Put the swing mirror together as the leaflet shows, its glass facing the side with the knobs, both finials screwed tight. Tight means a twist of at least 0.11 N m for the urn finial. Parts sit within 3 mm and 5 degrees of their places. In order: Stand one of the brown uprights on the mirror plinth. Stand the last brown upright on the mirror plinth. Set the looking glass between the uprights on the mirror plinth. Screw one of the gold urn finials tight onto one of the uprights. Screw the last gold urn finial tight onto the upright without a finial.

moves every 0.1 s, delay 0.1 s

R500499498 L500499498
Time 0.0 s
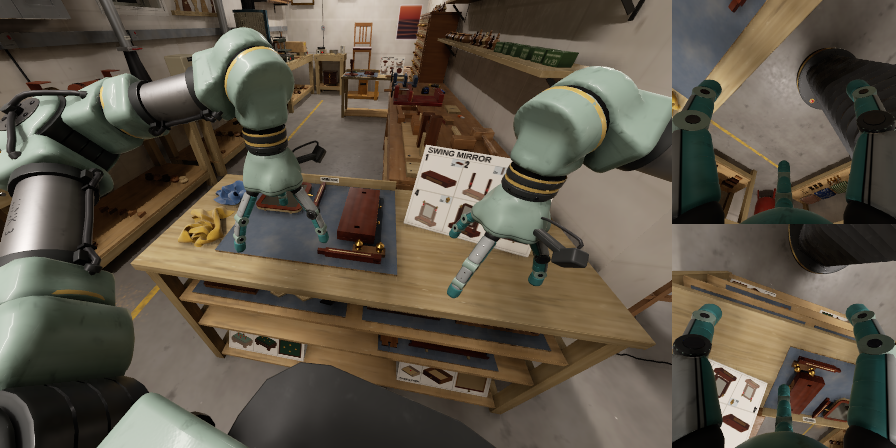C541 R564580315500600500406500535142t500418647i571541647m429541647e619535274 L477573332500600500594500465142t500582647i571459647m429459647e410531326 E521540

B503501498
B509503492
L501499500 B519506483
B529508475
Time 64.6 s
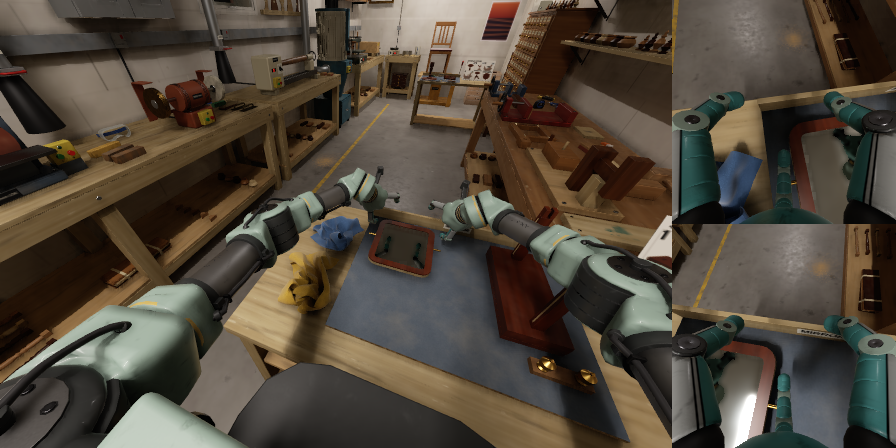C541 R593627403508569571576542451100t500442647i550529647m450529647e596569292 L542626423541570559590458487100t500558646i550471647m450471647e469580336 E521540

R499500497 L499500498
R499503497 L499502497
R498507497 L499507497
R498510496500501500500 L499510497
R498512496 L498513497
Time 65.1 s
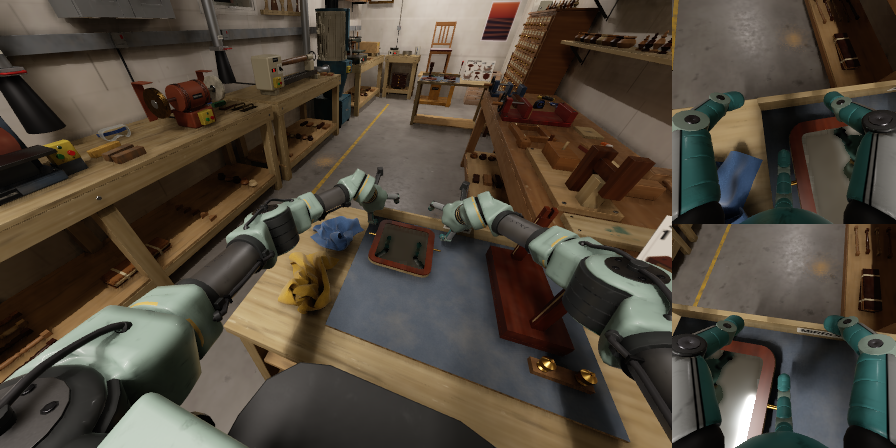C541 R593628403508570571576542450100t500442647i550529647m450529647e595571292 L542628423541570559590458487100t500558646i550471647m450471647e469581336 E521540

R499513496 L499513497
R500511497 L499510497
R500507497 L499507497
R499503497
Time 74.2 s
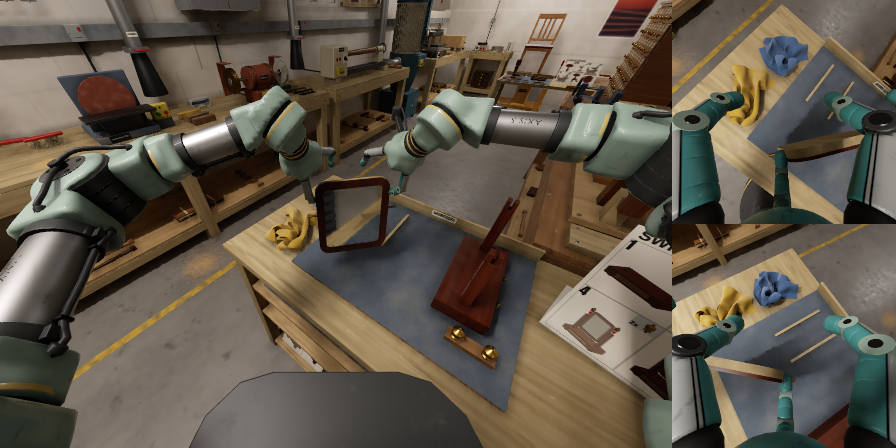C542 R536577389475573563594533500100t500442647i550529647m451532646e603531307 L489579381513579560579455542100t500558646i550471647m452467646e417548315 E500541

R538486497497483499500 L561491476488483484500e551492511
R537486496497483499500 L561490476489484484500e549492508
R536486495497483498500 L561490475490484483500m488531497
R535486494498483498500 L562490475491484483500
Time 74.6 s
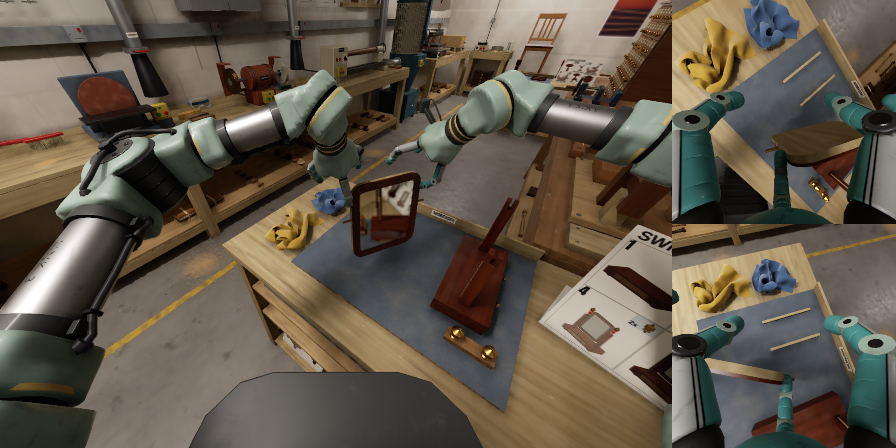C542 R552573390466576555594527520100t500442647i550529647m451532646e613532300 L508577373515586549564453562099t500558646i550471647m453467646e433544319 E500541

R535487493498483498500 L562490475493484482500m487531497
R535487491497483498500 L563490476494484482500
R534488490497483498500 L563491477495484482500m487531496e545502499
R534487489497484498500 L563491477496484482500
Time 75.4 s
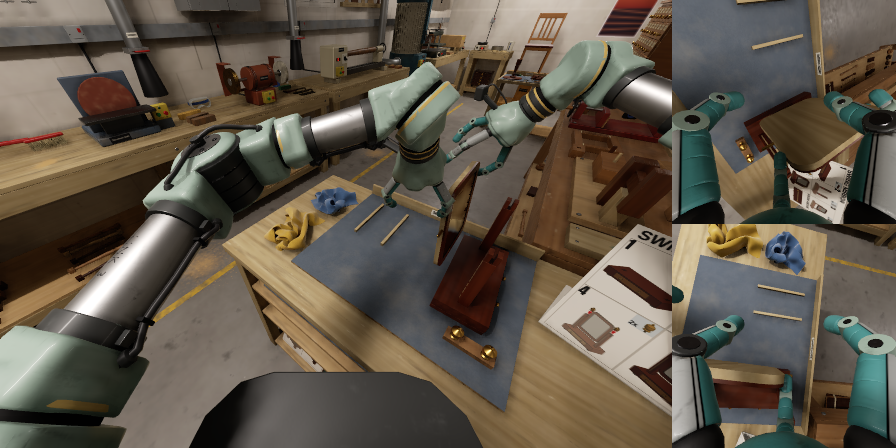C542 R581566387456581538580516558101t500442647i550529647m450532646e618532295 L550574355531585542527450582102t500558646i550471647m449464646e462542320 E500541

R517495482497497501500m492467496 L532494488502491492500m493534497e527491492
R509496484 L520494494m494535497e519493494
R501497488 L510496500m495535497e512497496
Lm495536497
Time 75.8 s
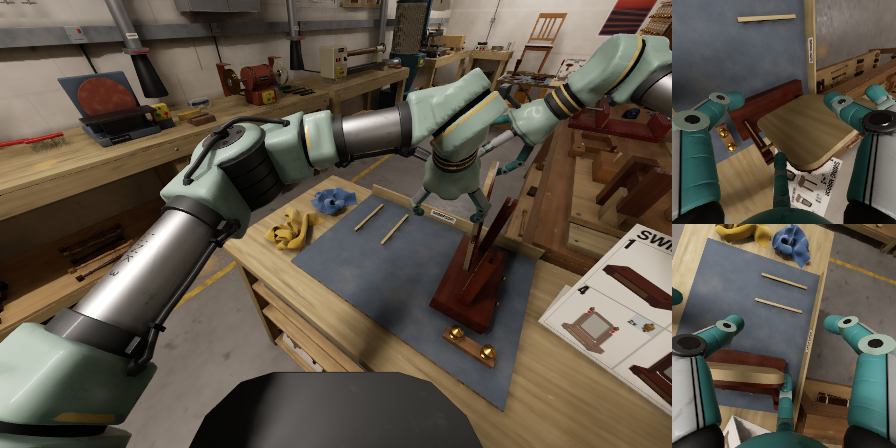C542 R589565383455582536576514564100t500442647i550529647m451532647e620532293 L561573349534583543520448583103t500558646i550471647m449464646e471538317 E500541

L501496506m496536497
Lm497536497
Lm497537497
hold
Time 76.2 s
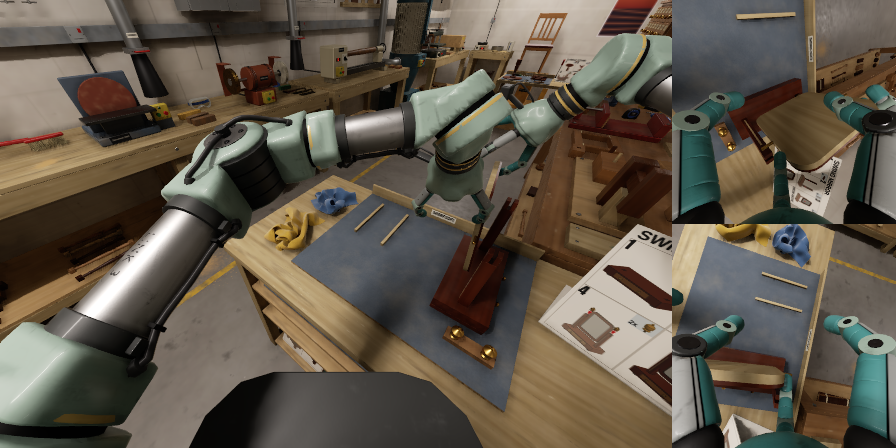C542 R589565383455582535576514564100t500442647i550529647m451532647e621532292 L561573349534583543520448583102t500558646i550471647m450465646e471538317 E500541

Lm496536496
Rm492467495 Lm496536496
hold
R494498493 L501495507
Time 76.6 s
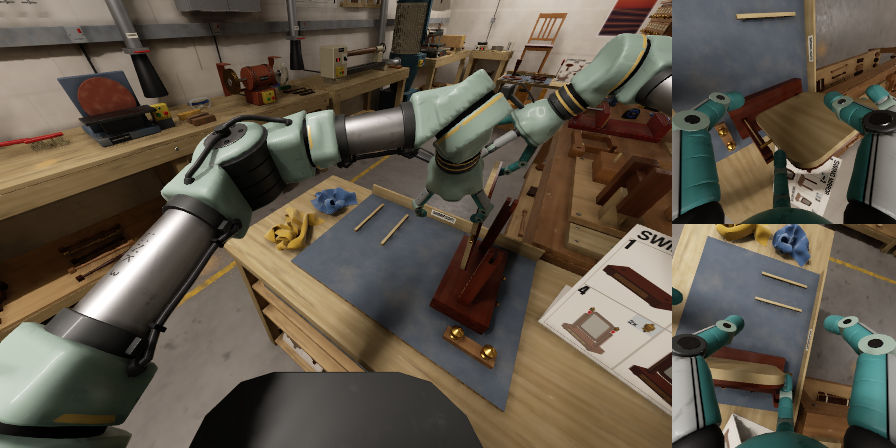C542 R590565383455582535576514564100t500442647i550529647m451532646e621532292 L561573349534583543520448583099t500558646i550471647m454467646e471538317 E500541

R496499492496504503500 L502495507502496498500
R498500490496505503500 L504496507502497498500m493534497
R500500489497506503500 L506496505502498498500m492534497
R502500487497506503500 L508496503502498497500m491533497
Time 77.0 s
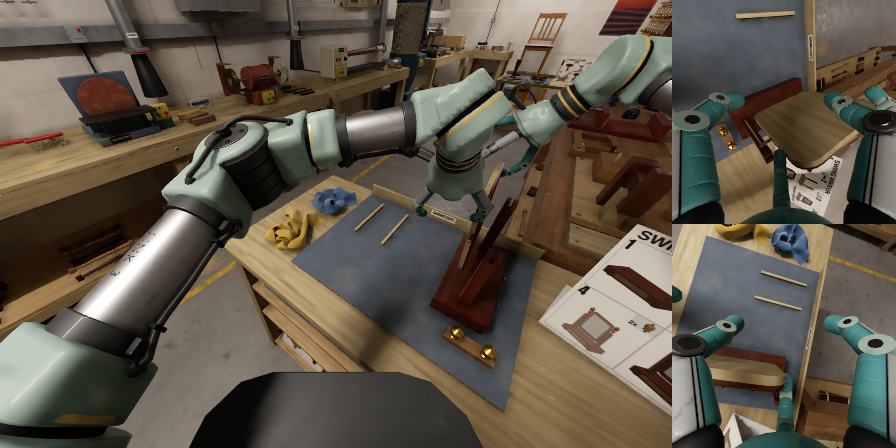C542 R591566382455582536577514563100t500442647i550529647m451532646e621532292 L561573349535583543521449583098t500558646i550471647m455467646e472538317 E500541

R505499485 L511496501m489536497
R507499483 L514496498502497497500
R508498482496504503500 L517496495m489536497
R509498481m493466496 L518495494m489536496
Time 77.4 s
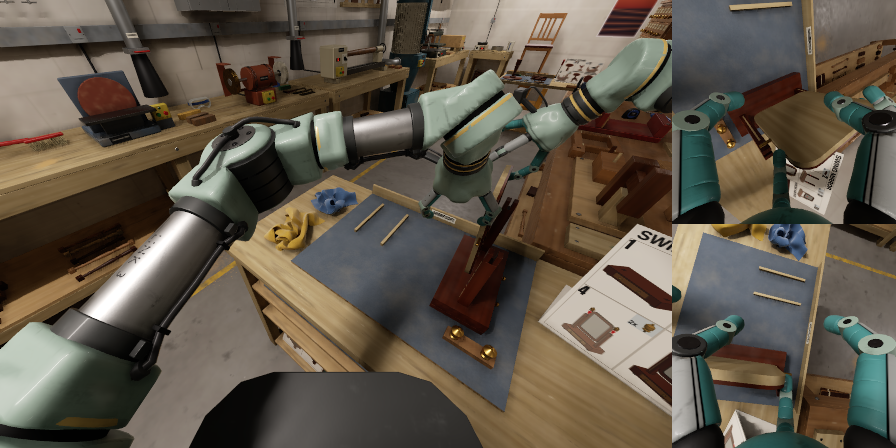C542 R595566379456582537578514561100t500442647i550529647m451532646e625533288 L565573347536583542524449582099t500558646i550471647m454466647e474538316 E500541

R508498481 L517495494
R506498483 L513496497
R501498487 L509496500
R497497490
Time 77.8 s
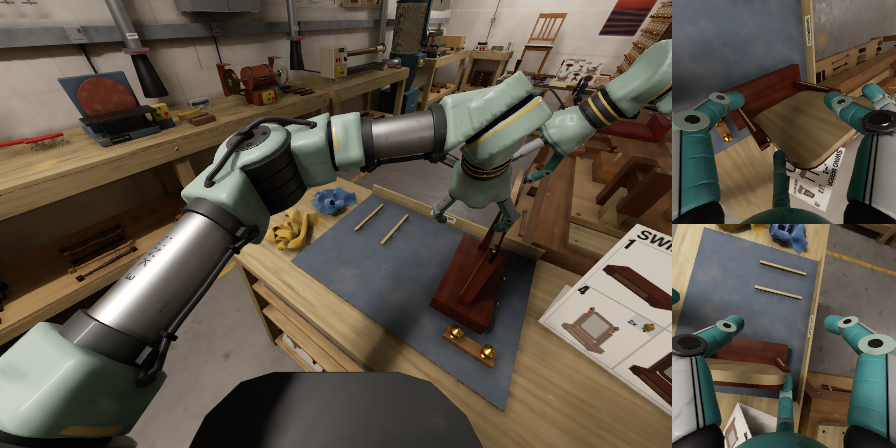C542 R601567375456582537579515560100t500442647i550529647m452532647e628534284 L570573343537583541524448582101t500558646i550471647m452465647e479537315 E500541

L502496506
hold
Lm492537496
hold
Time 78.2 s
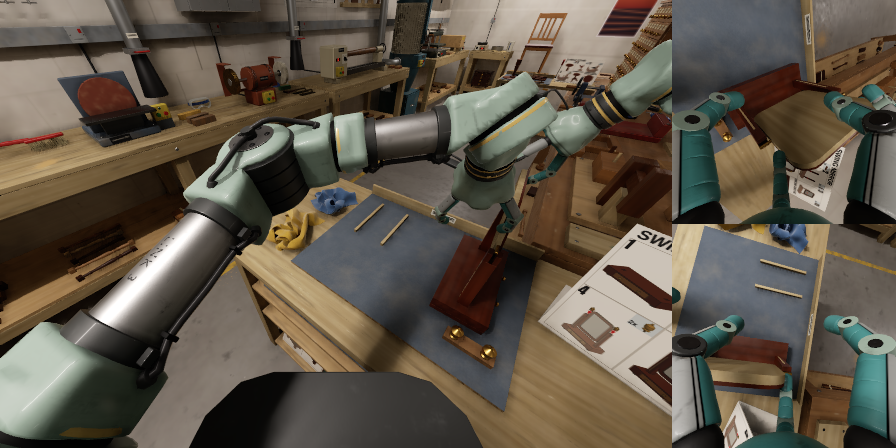C542 R601566375456582537579515560099t500442647i550529647m452532647e629534284 L571573343537583541524448582101t500558646i550471647m452465647e480537314 E500541

Rm491467495
hold
hold
R493498494 Lm492537496
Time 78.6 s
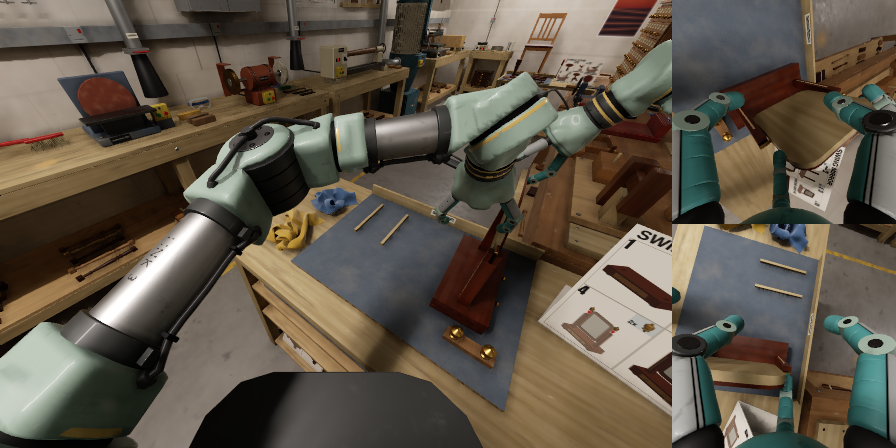C542 R601566375456582537579515560100t500442647i550529647m451532647e629534284 L571573343537583541524448582100t500558646i550471647m453465646e480537314 E500541

R493499494497503502500 L501497507
R494501494 L501499507
R494503493 L502501507502495498500
R494505493 L502503507
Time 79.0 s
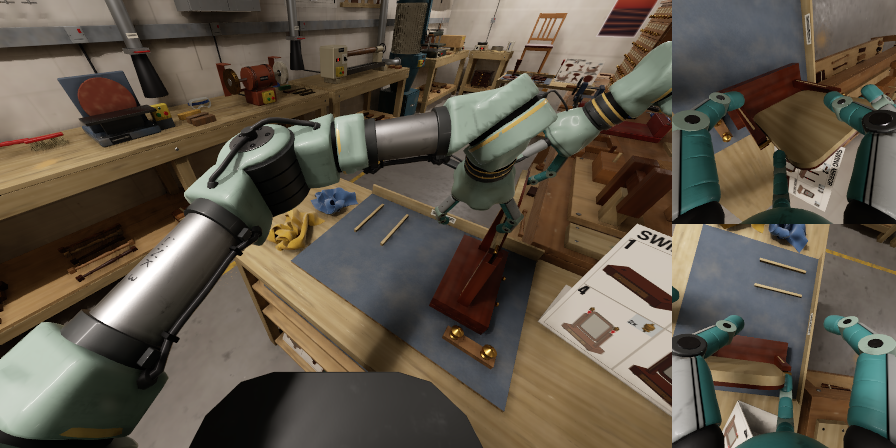C542 R602567375457582538579514560100t500442647i550529647m451532647e629534284 L571574343537583541524448582100t500558646i550471647m453465646e480538314 E500541

R494506493 L502504507
R493508494 L501506507
R493509494 L501507507
R492510494 L500508507
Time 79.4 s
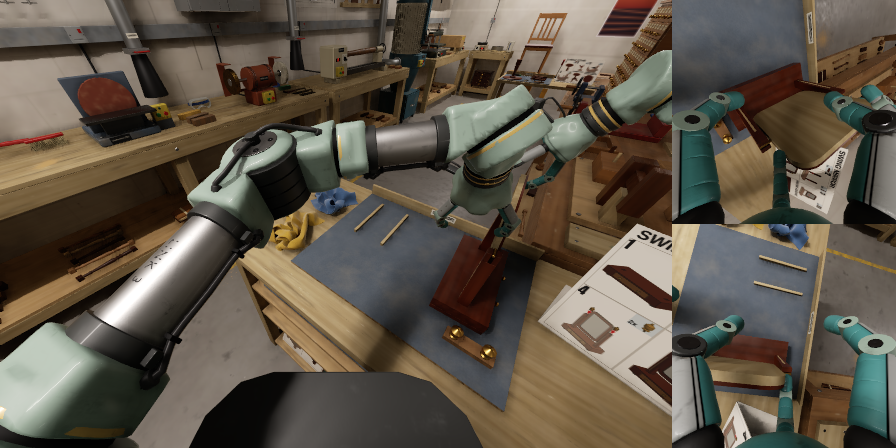C542 R602571375457582538579514560100t500442647i550529647m451532647e629536283 L571577343537583541524449582100t500558646i550471647m453465646e480540315 E500541

R492509494 L500508507
R492507493 L501506506
R493504493 L501503506
R493502493
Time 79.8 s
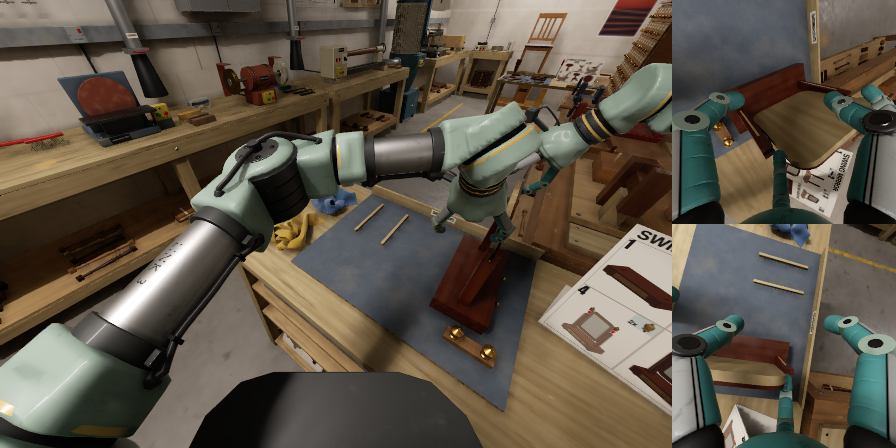C542 R602574375457582538579514560100t500442647i550529647m451532646e630538283 L571580343537583541524448582100t500558646i550471647m453465646e480542315 E500541

hold
Rm492467495
R493499494 Lm491536496
hold
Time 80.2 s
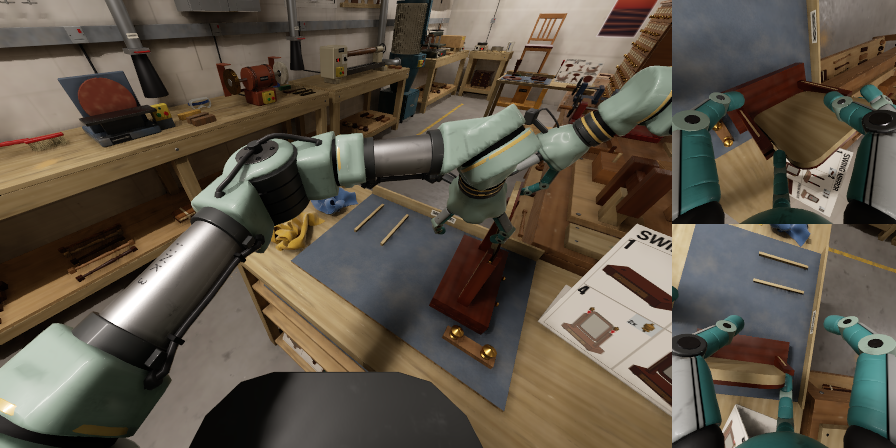C542 R602574375457582538579514560099t500442647i550529647m452531646e630538283 L571580343537583541524448582100t500558646i550471647m453466646e480542315 E500541

hold
R493499494m491467496 L500497506
R494499495m490468496 L499497505
R495499497 L498497504
R497499499497503503500 L497497502m492534497
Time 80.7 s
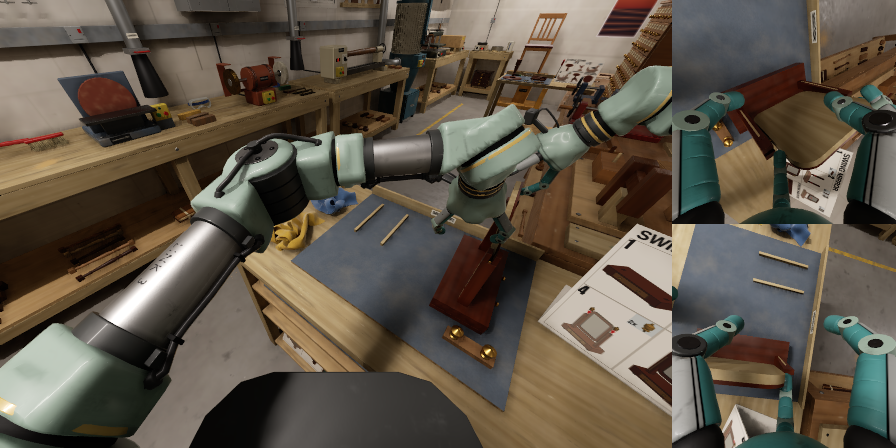C542 R602574375457582538579514560099t500442647i550529647m452531647e630538283 L571581343537583541524448582100t500558646i550471647m453466646e479542316 E500541

R498499500 L496497500m492534496
R499499501m491471496 L495496499m492534496
R499499501m491474496 L495496499m493531496
R499499501 L495496500
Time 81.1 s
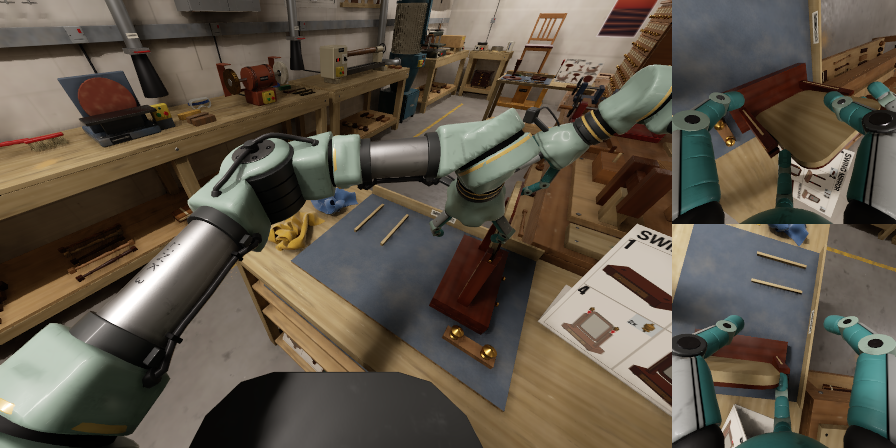C542 R603574377457582538579515560098t500442647i550529647m449523647e629538285 L569581341537583542524448582099t500558646i550471647m448477646e477542316 E500541

R498499500m491477495 L496496500m495525496
R498500499m491480496 Lm497522496
Rm492483496 L499496502m498518497
Rm493485497 Lm499515498
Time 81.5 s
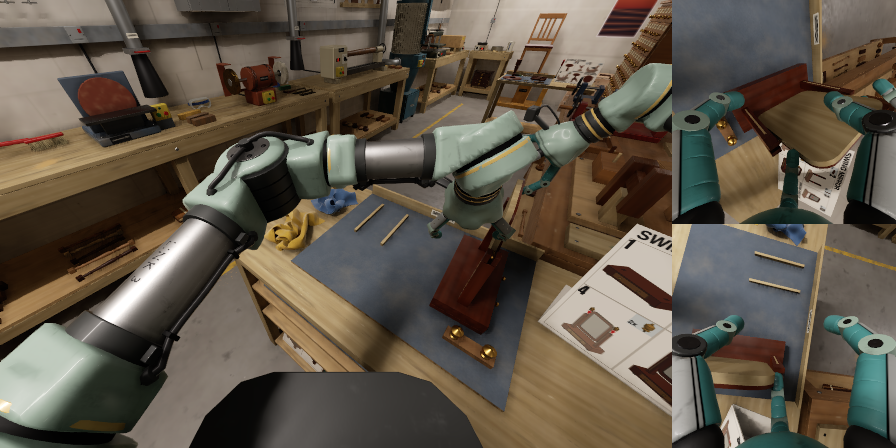C542 R605574379456582537579515559098t500442647i550529647m447518646e628537287 L568581340537583543523447582099t500558646i550471647m445484646e477542316 E500541

Rm493487497 Lm499513498
Rm493489498 Lm499512499
Rm493490498 Lm500510499
R495499496m493491499 Lm500509499
R496497496m494493499 L499494502m501508499
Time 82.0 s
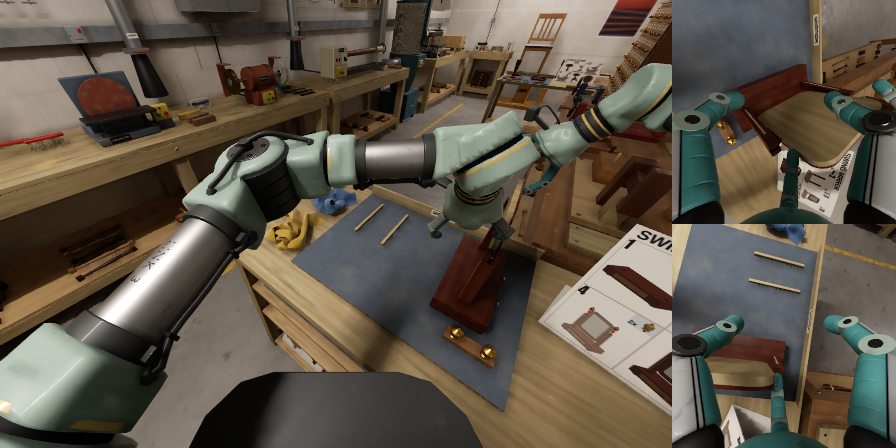C542 R605574379456582537579516559099t500442647i550529647m447518646e628537287 L568581340537583543522447582100t500558646i550471647m445483646e477542316 E500541

R497493497m495494499 L498491501m501507499
R498484498m496495499 L498482500m501507499
R498474499m498495499 L497473499m501505500
R498464499m500496500 L497464499m500503500
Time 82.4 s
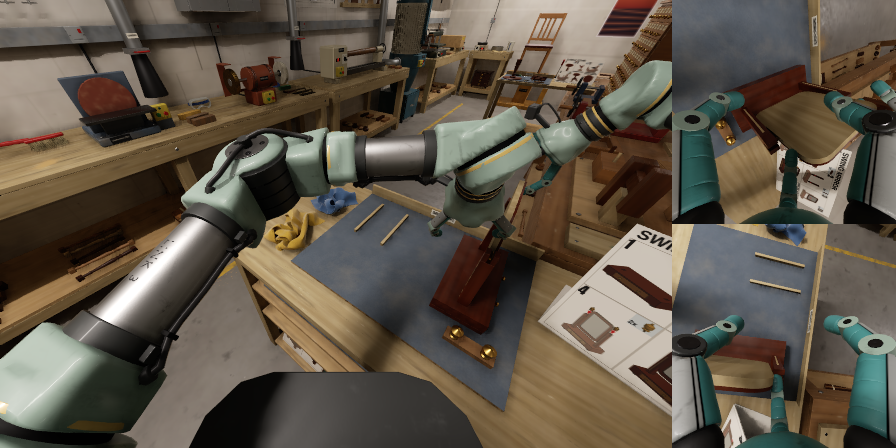C542 R604572379456582537580517558102t500442647i550529647m442520646e626535287 L568577340536582544521447582098t500558646i550471647m447483646e476539316 E500541

R499460499m502499500 L497461497m502492501
R499464498m504504501 L498465497m503487501
R499473498m505508501 L499473498m502488500
R499485498m504508501 L499484499
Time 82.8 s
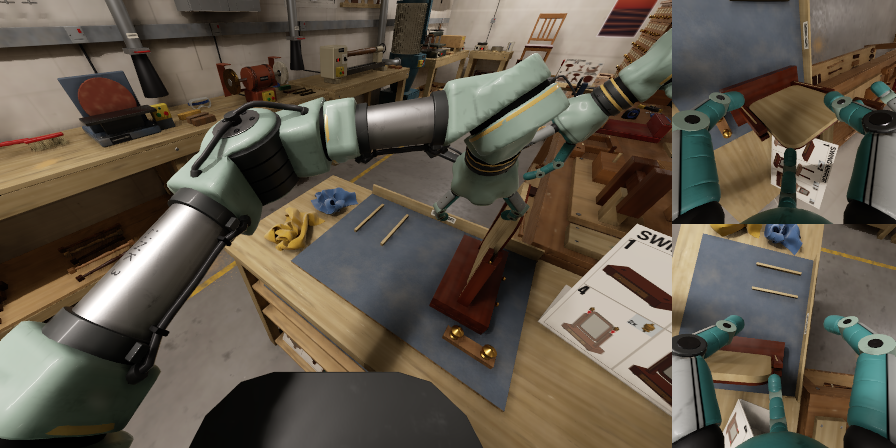C542 R605560379455582537580518558100t500442647i550529647m444518646e624530289 L568566340536582544520447582098t500558646i550471647m449478647e477532314 E500541

Rm504508500
hold
Lm500499500
hold
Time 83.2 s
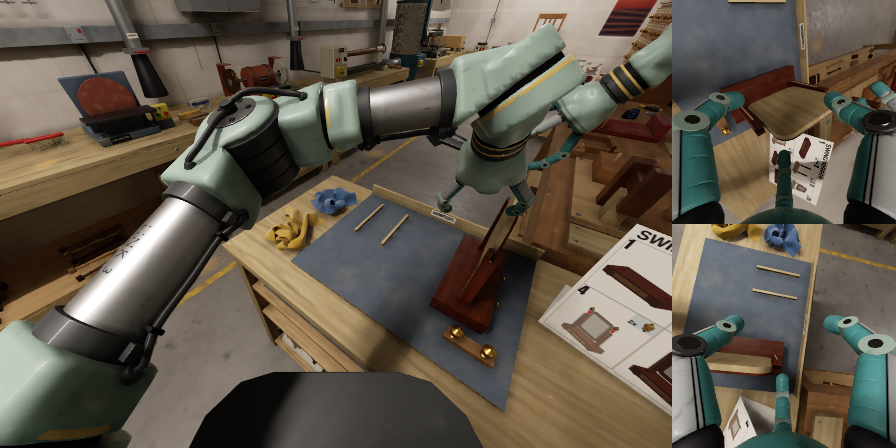C542 R605557379456582536580518557100t500442647i550529647m449528647e622528290 L568563340536582544520447582100t500558646i550471647m450472646e477530313 E500541

R498498498
hold
L498499499
L497500500
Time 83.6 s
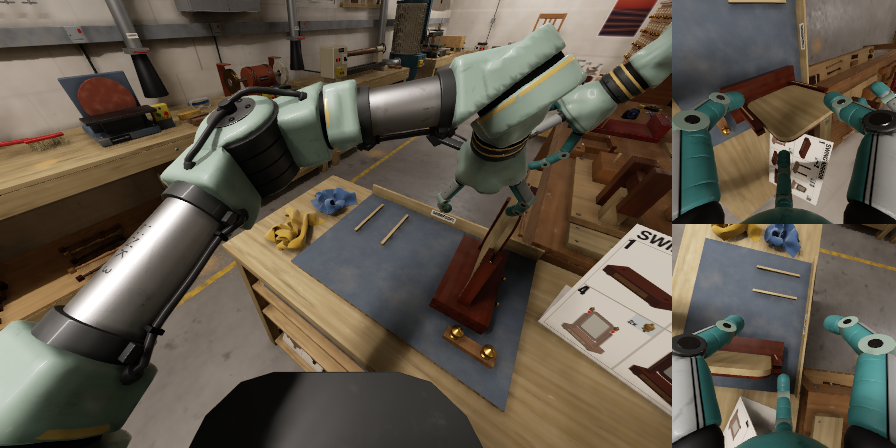C542 R605557379456582537580518557100t500442647i550529647m449528647e622528290 L568563340536582544520447582100t500558646i550471647m450471647e477530313 E500541

hold
hold
hold
L499498498
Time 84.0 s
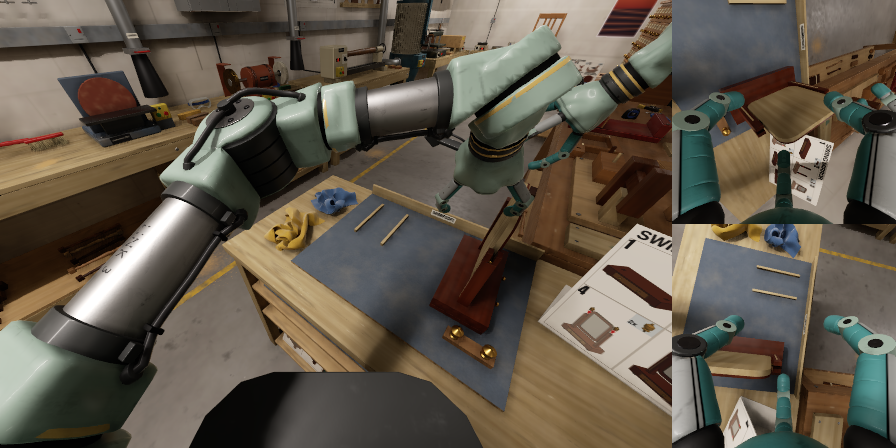C542 R605557379456582536580518557100t500442647i550529647m449528647e622528290 L567563340536582544520447582100t500558646i550471647m450471647e477530314 E500541

hold
B499499497
B497495485
B494489468
B491483452
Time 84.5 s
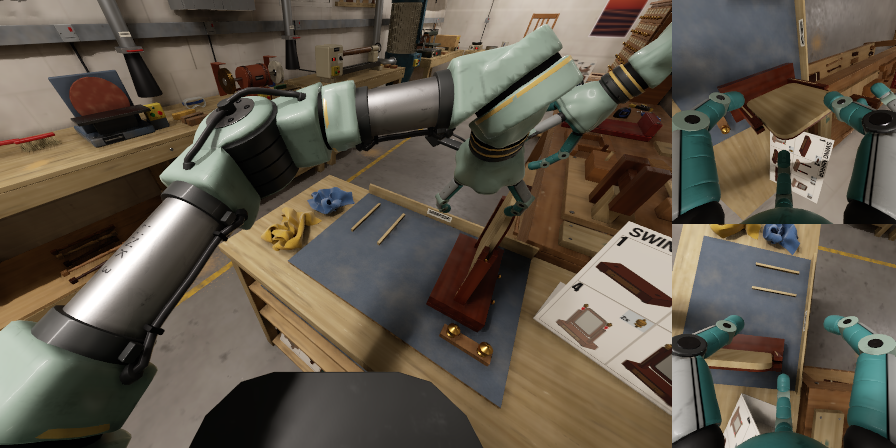C542 R605557379456582536580518557100t500442647i550529647m449528647e622528291 L568563340537582544519447582100t500558646i550471647m450471647e477530313 E500541

B488478440
B486475431
B485475429
B486477433
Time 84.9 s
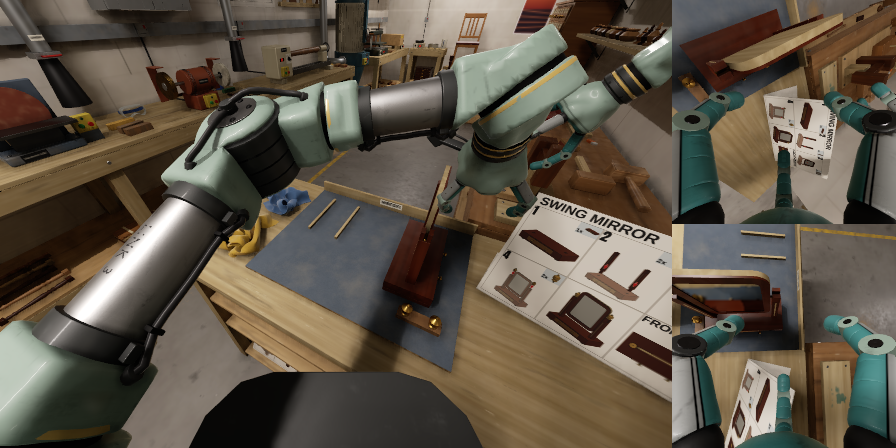C542 R605557378455582537580518557100t500442647i550529647m449528647e622529289 L568563340536582544520447582100t500558646i550471647m450471647e477530313 E500541

B488480442
B491484454
B494490471
hold
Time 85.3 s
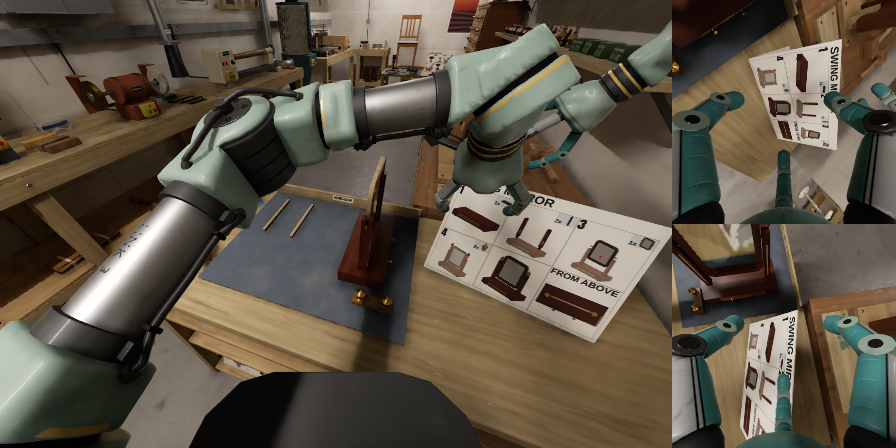C542 R604557379455582537580518558100t500442647i550529647m449529647e621528291 L566563341536582545520447582100t500558646i550471647m450471647e475530315 E500541

hold
hold
hold
hold
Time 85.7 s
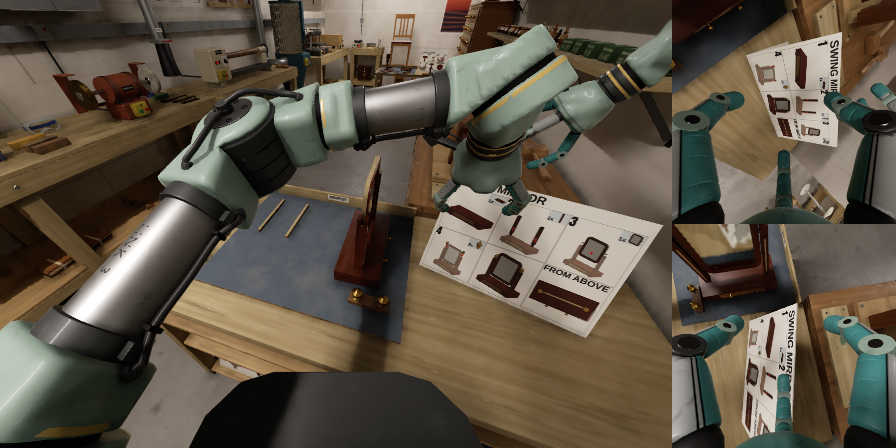C542 R604557379456582536580518558100t500442647i550529647m449529647e623528290 L567563340536582544519447582100t500558646i550471647m450471647e477530313 E500541

hold
hold
hold
hold
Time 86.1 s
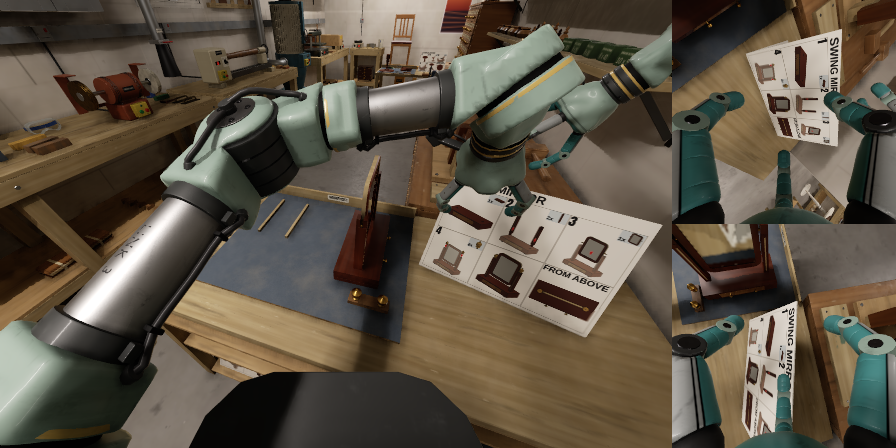C542 R605557379455582537580518558100t500442647i550529647m449529647e622528290 L567563340536582545520447582100t500558646i550471647m450471647e476530314 E500541

hold
hold
hold
R492498498498502500500t500506500i495497500m506497500 L496505497498498500500t500494500i495503500m505503500
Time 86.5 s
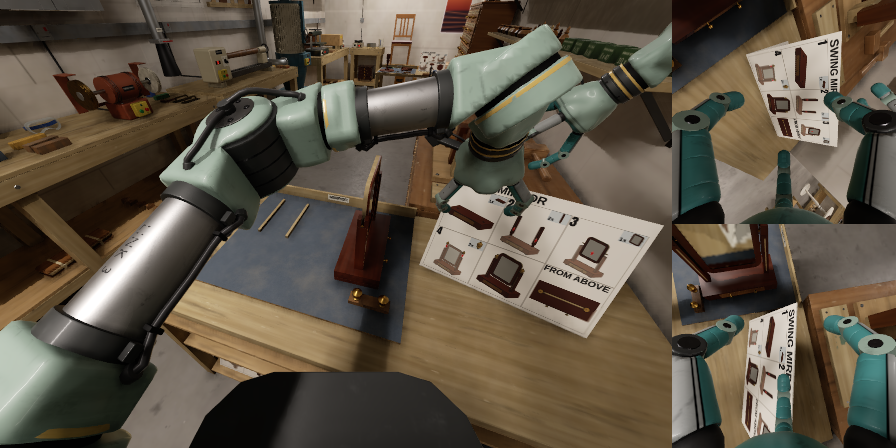C542 R605557379456582536580518557100t500442647i550529647m449529647e622528290 L567563340536582544520447582100t500558646i550471647m450471647e477530313 E500541

R482497498496504501500t500512500i490494500m511494500 L491513497495494499500t500488500i490506500m511506500
R465496500492508501500i490494500 L484527496490489499500i490506500
R451494501489512502500t500507500i496498500m505498500 L477538495486484499500t500493500i490506500m510506500
R438493502486515502500t500499500m501500500 L472549494482479500500t500490500i490506500m510506500
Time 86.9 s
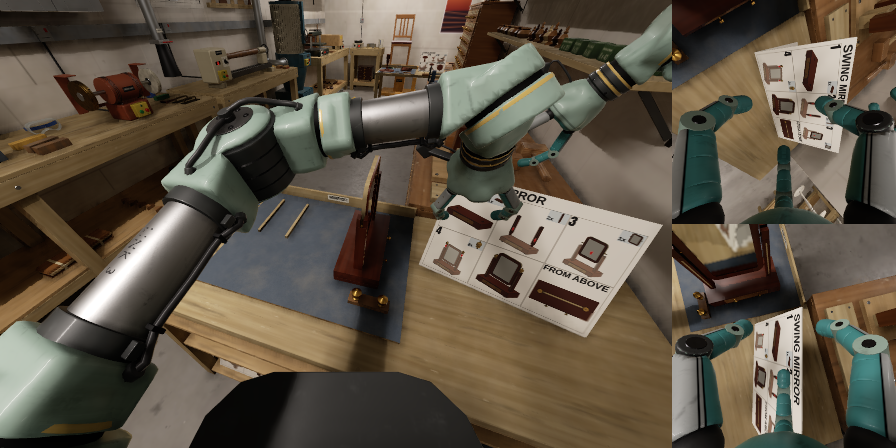C542 R595556379457584533584523549078t500454647i541524647m459523647e619527292 L563571339533586540510455589076t500546646i539477647m460477647e474535316 E500541

R432494501484517502500t500506499i491495499m510495499 L469555493480476500500t500489500i490506500m510506500
R428496501483518502500t500501500i498499500m502499500 L469559492480474501500t500488500i490506500m510506500
R428500501483519501500t500508499i491495499m508495499 L468560491481473502500t500497499i495503499m505503499
R429507501484519501500t500498500i502501500m497502500 L468561491482472504500t500486496i482511493m518511493
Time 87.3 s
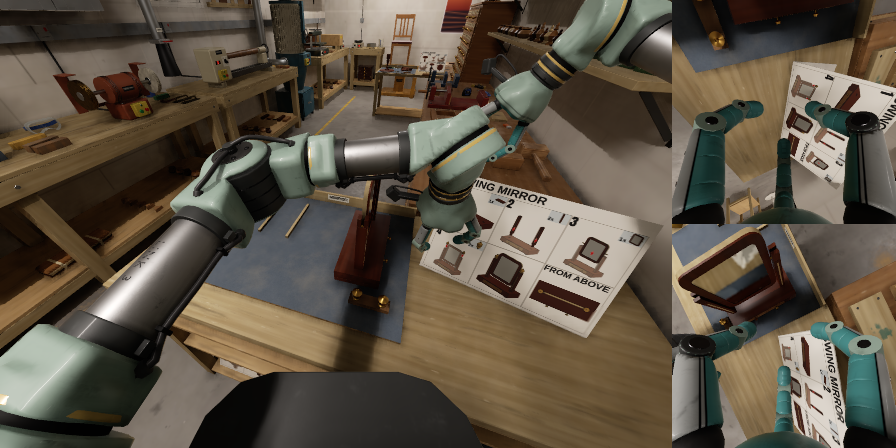C542 R575555380461589526591532528069t500456647i537521647m464521646e613523297 L554589337524593529485474595052t500534646i529483647m471483647e471544318 E500541

R431514501484519500500t500498500 L468560492482472505500t500498500i497502499m503502499
R432519501485519500500 L468560492483472506500t500487496i484509494m515509494e490544502
R433522501485519500500e453503527 L468559492484472506500t500503502i506496503m494496503e490546500
R437523501487518500500 L470557492486473507500m494496503
